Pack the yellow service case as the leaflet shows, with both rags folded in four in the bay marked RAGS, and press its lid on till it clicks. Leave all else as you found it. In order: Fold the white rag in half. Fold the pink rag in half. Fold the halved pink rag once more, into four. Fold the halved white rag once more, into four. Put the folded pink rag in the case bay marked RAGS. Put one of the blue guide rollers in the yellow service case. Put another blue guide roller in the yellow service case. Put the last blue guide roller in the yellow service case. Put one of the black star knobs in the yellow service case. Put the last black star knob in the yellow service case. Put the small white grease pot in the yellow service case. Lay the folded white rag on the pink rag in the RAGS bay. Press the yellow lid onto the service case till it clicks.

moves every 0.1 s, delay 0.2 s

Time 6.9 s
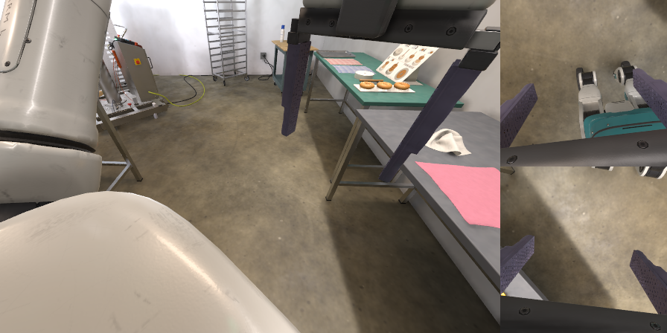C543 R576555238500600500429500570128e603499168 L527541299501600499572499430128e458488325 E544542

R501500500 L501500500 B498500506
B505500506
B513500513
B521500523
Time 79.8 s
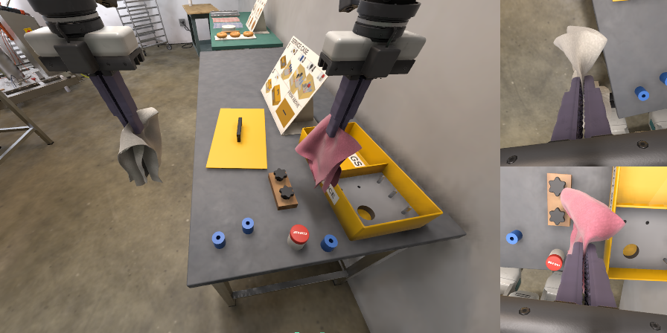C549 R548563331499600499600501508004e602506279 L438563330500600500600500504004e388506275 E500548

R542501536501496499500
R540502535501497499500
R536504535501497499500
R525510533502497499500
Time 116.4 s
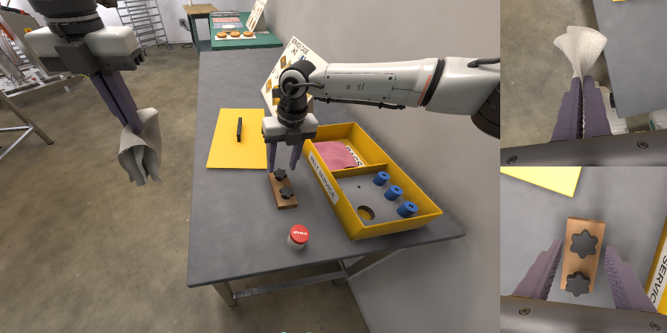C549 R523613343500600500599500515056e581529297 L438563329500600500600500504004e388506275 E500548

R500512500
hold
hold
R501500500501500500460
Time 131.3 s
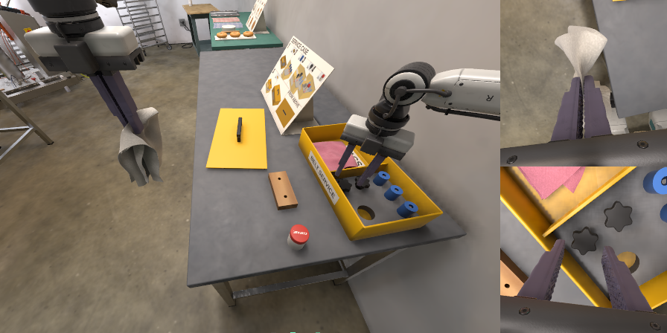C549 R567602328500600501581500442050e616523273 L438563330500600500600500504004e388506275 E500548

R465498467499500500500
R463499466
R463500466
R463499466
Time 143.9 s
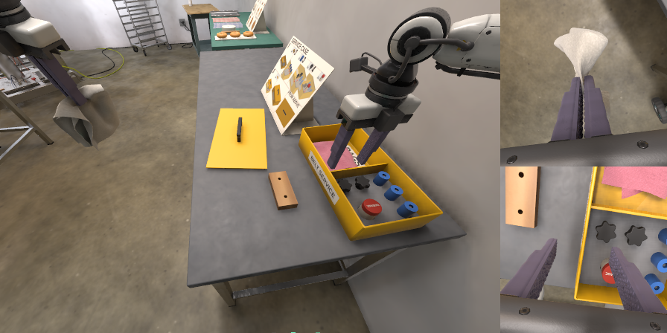C549 R560588328500600500599500517070e613517275 L390563360494599516595510471004e385512276 E500548

B498500487
B497500478
L502499500 B496500470
R501500499 L502500501500501500500 B495500461
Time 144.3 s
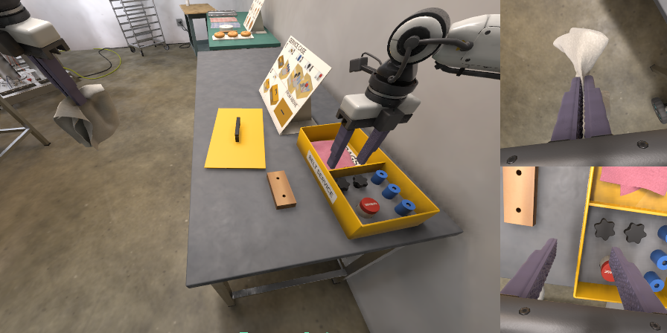C549 R560588328500600500599500517070e613517273 L390563360494599516595510471004e386513277 E500548

R501500499 B494500453
B493501446
R501500500 B492501440
L500499500 B492500435
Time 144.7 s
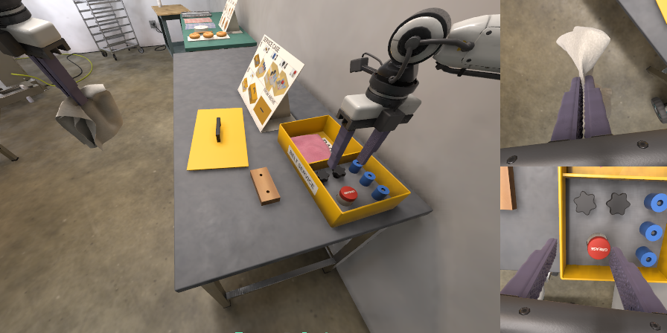C549 R560588328500600500599500517070e613517274 L390563360495599516595510470004e386513277 E500548

R501500500500501500500 B491500430
B491501425
L500500500 B490501422
B490501421
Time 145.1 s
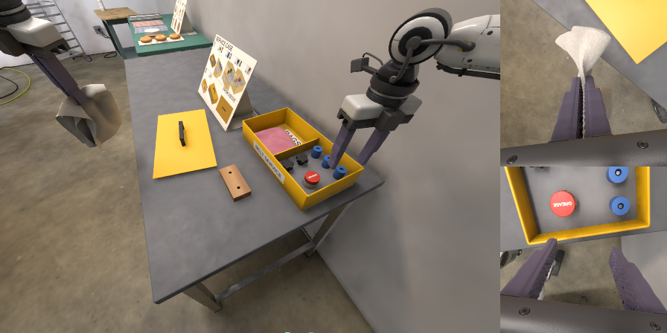C549 R560588328499600500599501516070e615517270 L391563360494599516595510470004e388512280 E500548

B489501420
B490501419
R500500499 L501500500501501500500 B490500420
B490500423
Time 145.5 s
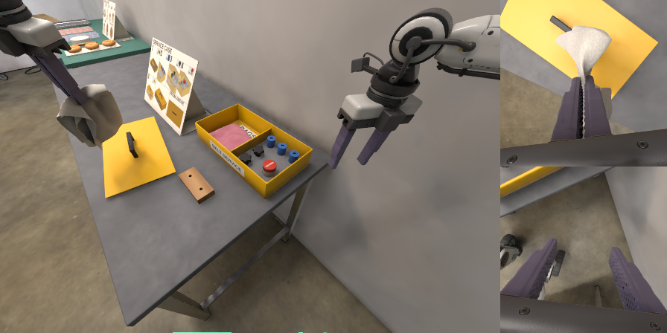C549 R560588328499600500599501516070e613517274 L390563360494599516595510471004e386512277 E500548

B490501426
L499499499 B491501430
B492501435
B493500441
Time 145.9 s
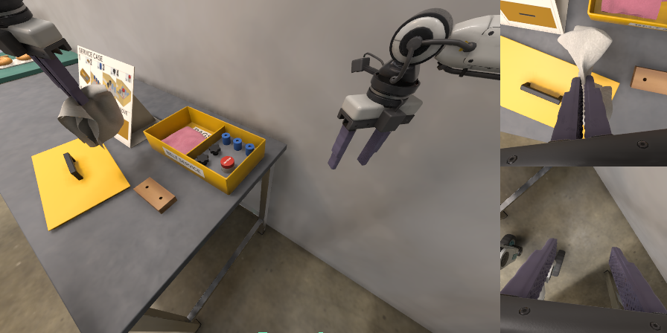C549 R560588328499600500599501516070e613517274 L391563360494598516595510470004e386513277 E500548

B493500448
R499500500 B494500455
L499500499 B495500462
R499500501 B496500470
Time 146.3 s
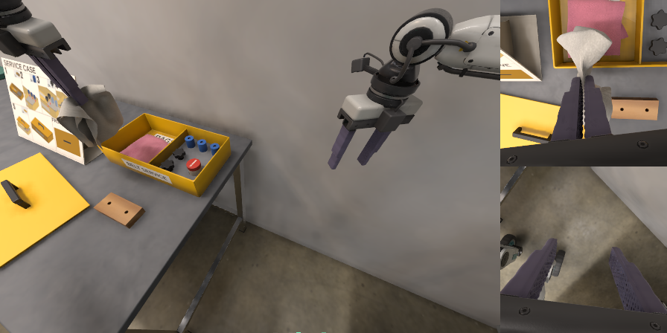C549 R560588328499600500599501516070e614517272 L391563360494598516595511470004e387513278 E500548

L499500500 B497500480
L499500500500499500500 B499500489
R499500500500499499500 L498500499
hold
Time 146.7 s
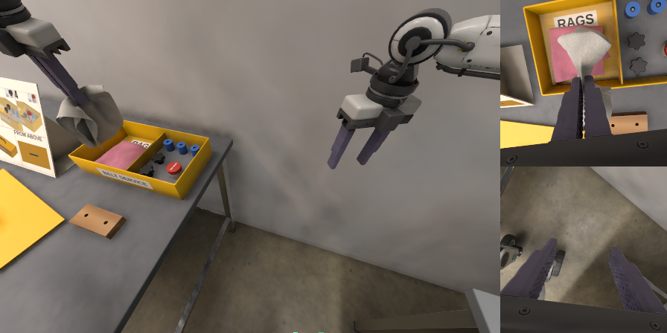C549 R560588328499600500599501516070e613517275 L390562360494598517595511471004e385513276 E500548

hold
hold
hold
hold
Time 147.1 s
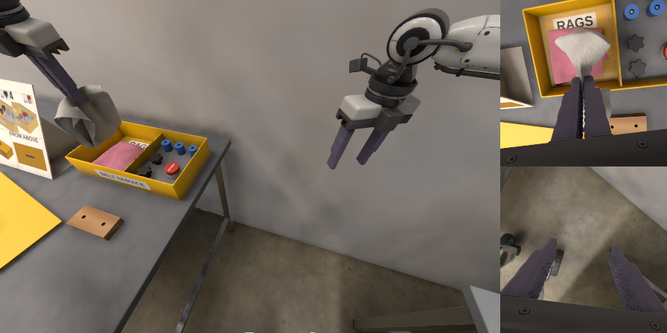C549 R560588328500600500599500517070e613517275 L390563360494598517595510471004e385513276 E500548

hold
E511499
E536494
E570488
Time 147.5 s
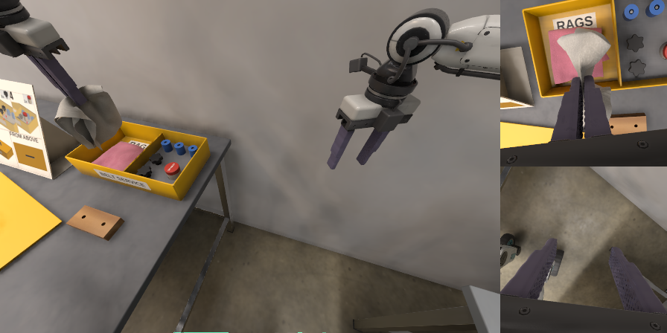C549 R561588327500600500599500516070e613517274 L391563361494598517595511470004e386513277 E501548

E601483
E621480
E625479
E612481
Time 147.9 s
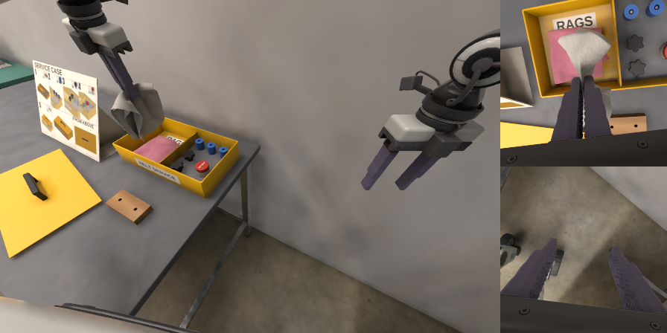C545 R592589297500600500598500479070e621518228 L446564390501598518577511438004e411514314 E522544

E584485
E549491
hold
hold
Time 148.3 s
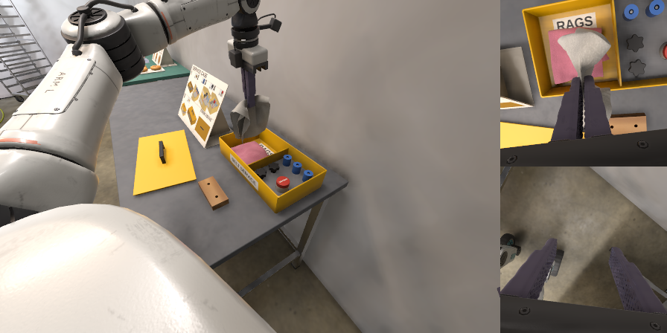C541 R612591253500600500581500442070e611520178 L515565397508598516546511412004e452515341 E545540

hold
hold
hold
hold
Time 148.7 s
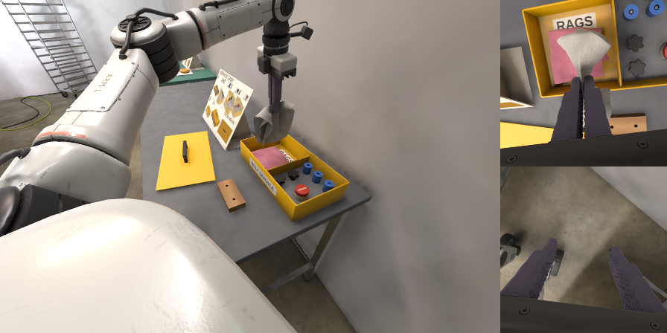C541 R613591250500600500580500440070e610520175 L520566396508598516544511411004e455516342 E547540

L497510516504500498500
L496520533508499496500
L497524542510499495500
L500521543511500494500
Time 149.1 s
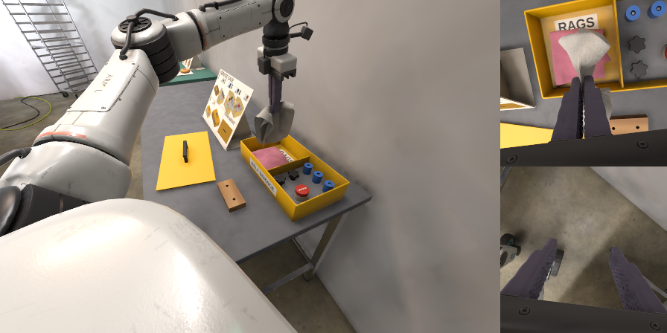C541 R613591250500600500580500440070e610520175 L519570403511597521545514412004e454518343 E547540

L501522538511501494500
L500525532509500496500
L499529524506500497500
L499532515e498511501
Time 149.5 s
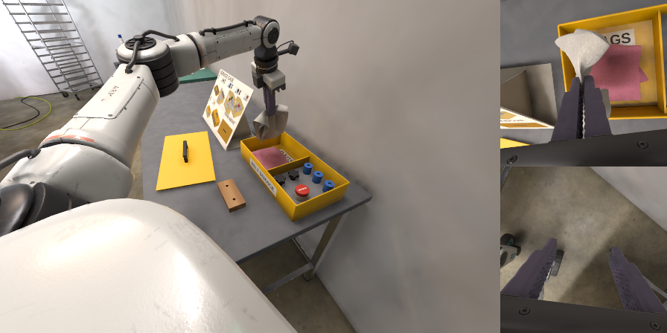C541 R613591250500600500580500440070e610520175 L519580420518592535546523415004e453525345 E547540

L500534505
L502534497498500501500
L505532489496500503500
L509530483494500504500
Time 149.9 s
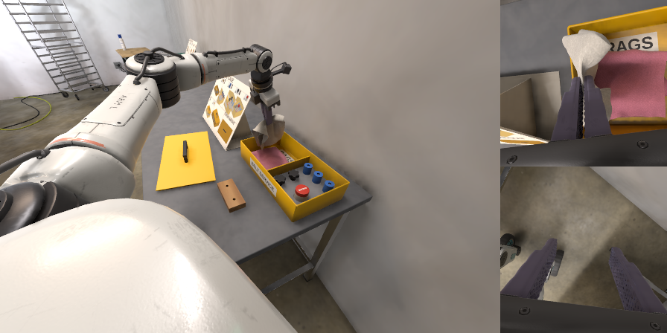C541 R613591250500600500580500440070e610520175 L519593423519591536547524415004e453530346 E547540

L511529479493500504500
L510528479493500503500
L509526481495501502500
L508525483496500502500
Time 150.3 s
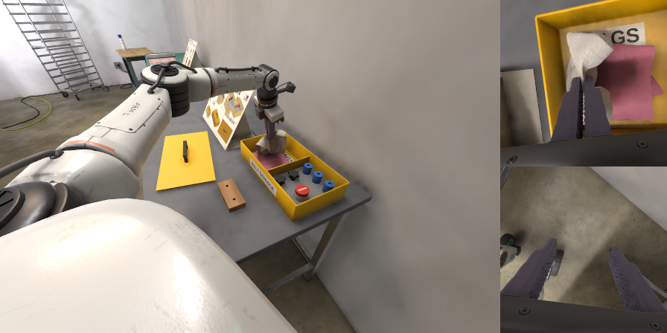C541 R613591250500600500580500440070e610520175 L522607416514595528546519413004e459535346 E547540

L507524486e507505500
L506523489
L505522490
L504522490
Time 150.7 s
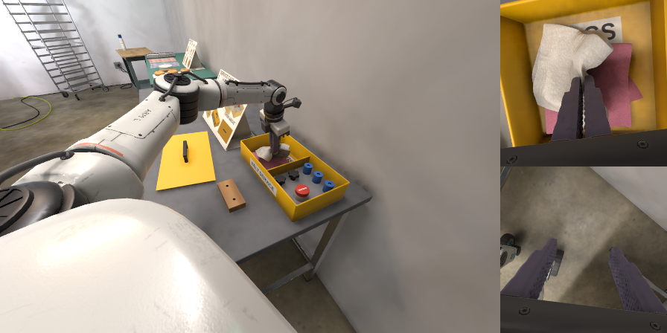C541 R613591250500600500580500440070e610520175 L526618408511597523546516412004e461537346 E547540

L503513494
L501504498
L500500500
hold
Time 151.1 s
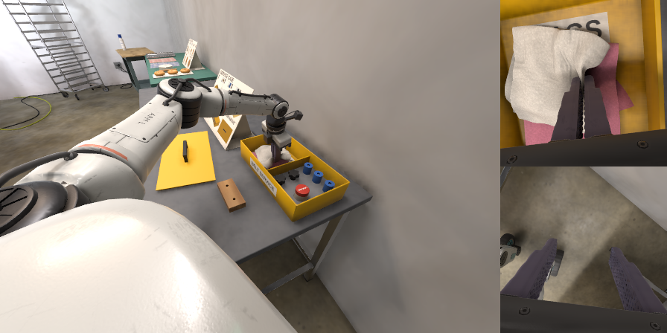C541 R613591250500600500580500440070e610520175 L527624405512597523545516412004e462540346 E547540

hold
L500500500500501500526
hold
hold
hold
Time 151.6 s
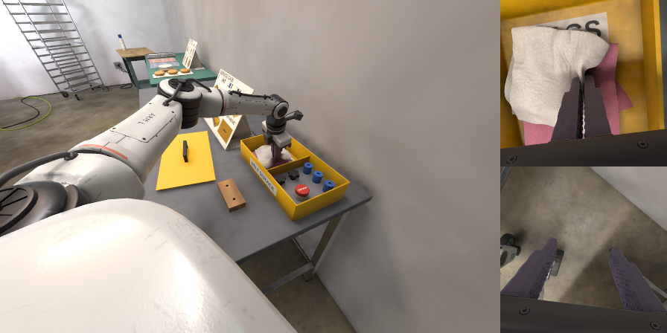C541 R613591250500600500580500440070e610520175 L527624405512597523545516412004e461540346 E547540

hold
hold
hold
L503496494
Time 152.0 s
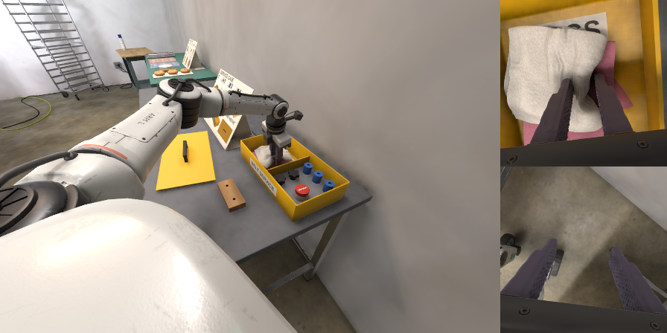C541 R613591250500600500580500440070e610520175 L527624405512597523545516412030e461540346 E547540

L507491485
L507481484
L503471488
L501461495e494481499
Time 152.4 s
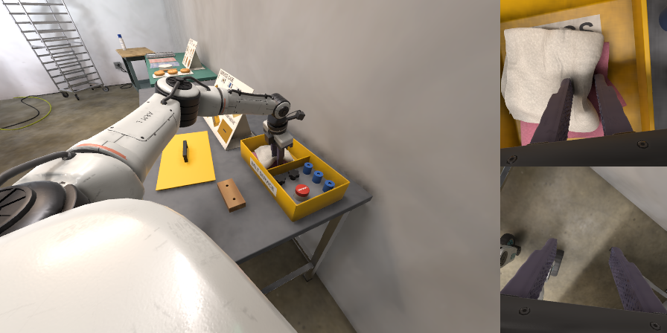C541 R613591250500600500580500440070e610520175 L529622401512597523545516412030e460537346 E547540

L501454501e499479498
L501465502
L501486501
hold
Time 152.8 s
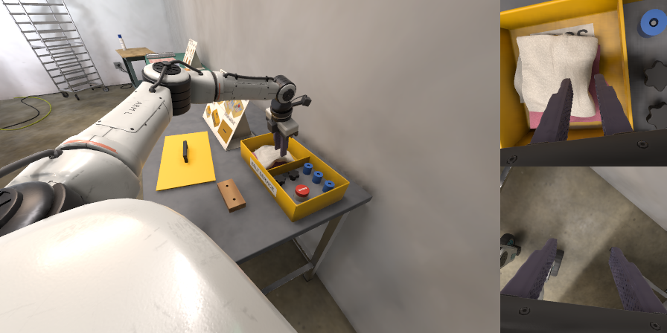C541 R613591250500600500580500440070e610520175 L530603400512596523545516412030e458530346 E547540

hold
L494508508499500499500
L489515516
L491524513499500499500
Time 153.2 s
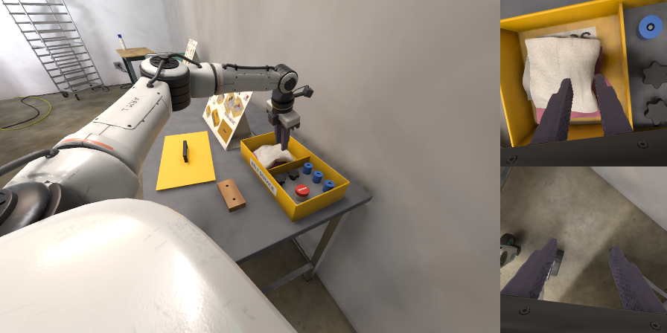C541 R613591250500600500580500440070e610520175 L530603400512597523545515412030e458531346 E547540

L498529505
L500532501
L501531500
L500525500e504508500
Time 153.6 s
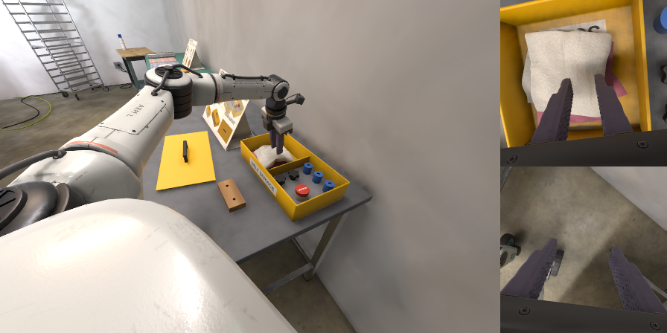C541 R613591250500600500580500440070e610520175 L527616405513597522545514412030e459537346 E547540

L500519500
L500515500
L500513499500500500512
L501508498
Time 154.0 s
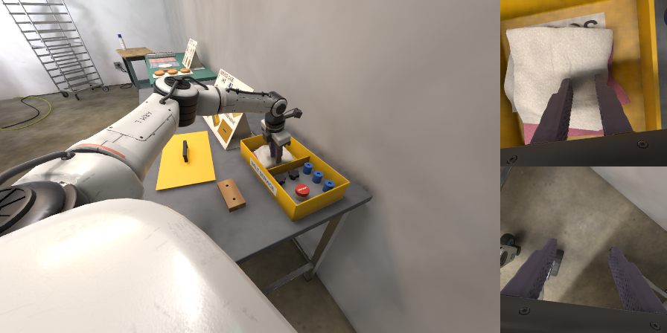C541 R613591250500600500580500440070e610520175 L527624405513597522545514412030e460540346 E547540

L502504496500500500524
L502503494
L502502494500500501511
L502502494
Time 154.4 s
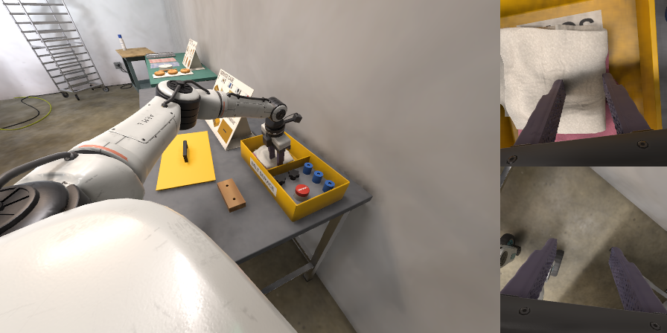C541 R613591250500600500580500440070e610520175 L528627403514597522545514412053e460541346 E547540

L503501495
hold
hold
hold
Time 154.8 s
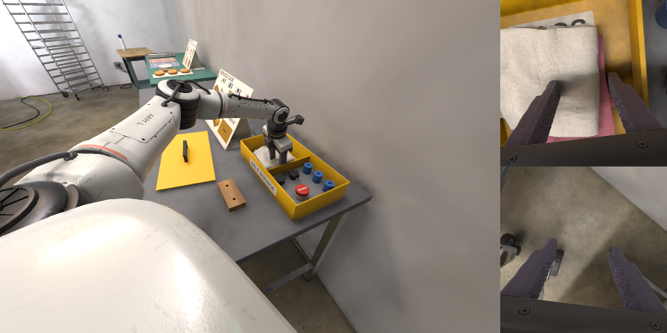C541 R613591250500600500580500440070e610520175 L529627401513597522545514412064e460540346 E547540

hold
hold
L500484499
L500467499
L500459501e493482499
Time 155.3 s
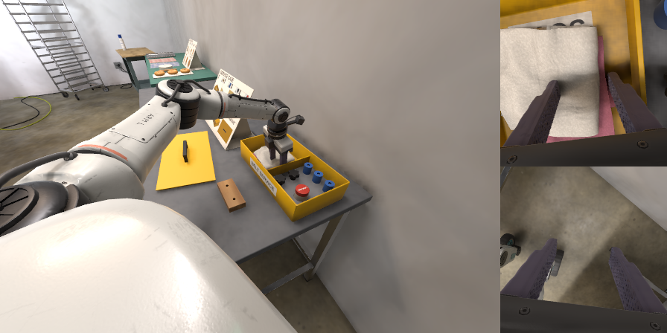C541 R613591250500600500580500440070e610520175 L529622401513597522545514412064e460539346 E547540

L499461500e496481499
L495467500499503501500
L489474501499505502485
L481484503498509503500
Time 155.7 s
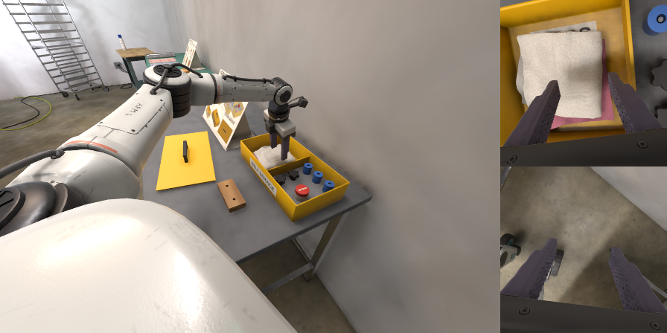C541 R613591250500600500580500440070e610520175 L528608401513597522543514411064e457532346 E547540

L474493503498513504500
L468500504498516506500
L466503503497517507500
L465503503497517506500
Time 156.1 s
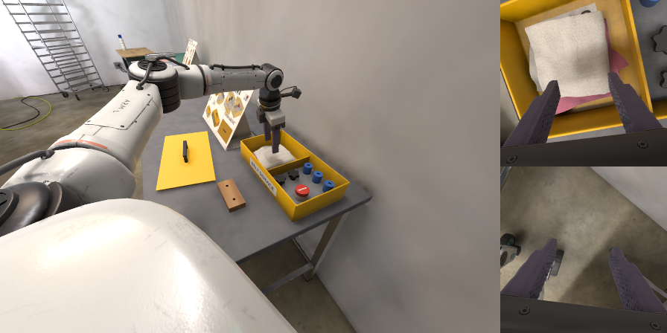C541 R613591250500600500580500440070e610520175 L515604403509598516521514403049e450531346 E547540

L465503504498517506500
L464502504498517507500
L465501504499517507500e488498499
L465501505500517507500e485497497
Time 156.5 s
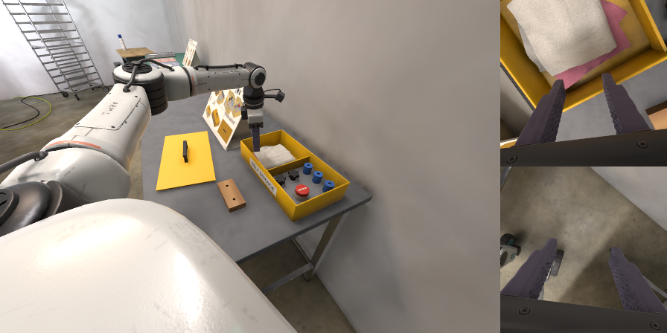C541 R613591250500600500580500440070e610520175 L501605404504599511498512401049e444533345 E547540

L464501505500517507500
L464501505500517507500
L465500505501517507500
L465500505501517507500
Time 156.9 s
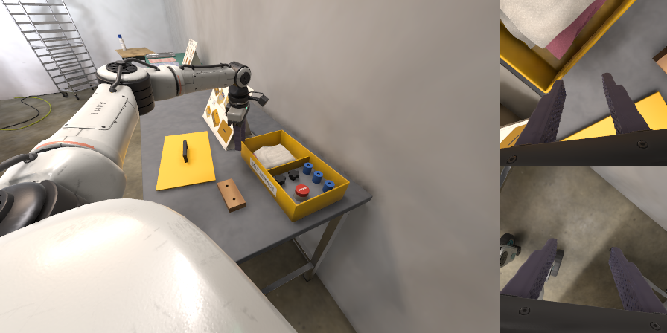C541 R613591250500600500580500440070e610520175 L484605407496599512468510406049e436532344 E547540

L465500505501517507500
L465500506502517507500
L465501506502517506500
L465502506502517506500
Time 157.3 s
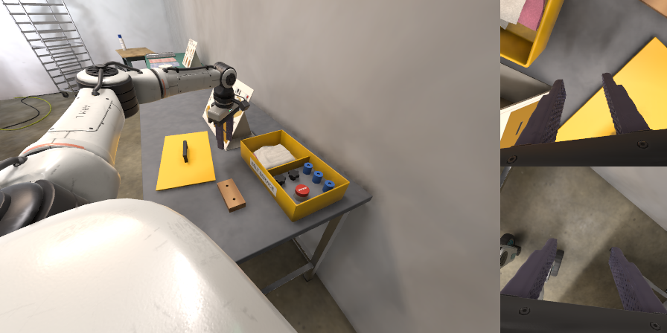C541 R613591250500600500580500440070e610520175 L470605409491598515446508416049e428534342 E547540

L465502506503517506500
L466503506503517506500
L466504507504516506500
L467504507504516505500
